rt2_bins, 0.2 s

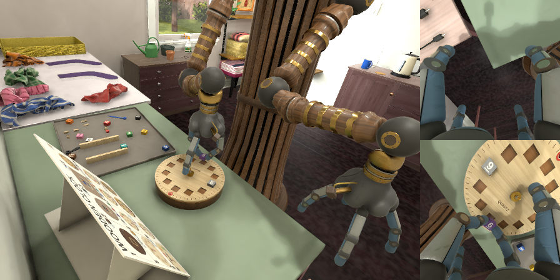R 557 -41 81, 0 0 -100, 0 -100 0, 18, tips 0 -19 178, 116 0 177, 0 19 179, -116 0 177. L 629 439 106, 0 0 -100, 0 -100 0, 195, tips 0 110 179, 110 0 179, 0 -110 179, -110 0 179. Base. Camera 1187 285 603, -76 -37 -54, -50 86 10

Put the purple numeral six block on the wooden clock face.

0 128 129 124 128 128 130 251 128 128 128 128 128 128 128 128 128 128 128 128 128 128 128 128 128 128 0 128 128 128 128 128 128 128 128 128 128 128 128 128 128 128
